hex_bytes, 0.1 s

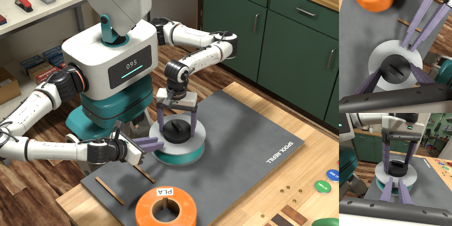R -65 1106 1047, 66 47 59, 67 -1 -74, 20. L 4 1106 1108, 0 100 -1, -97 0 22, 100. Base. Camera 1203, -1 68 73, 100 2 0

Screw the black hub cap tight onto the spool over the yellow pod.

800800800800800800D828008008008008008004C3800800800
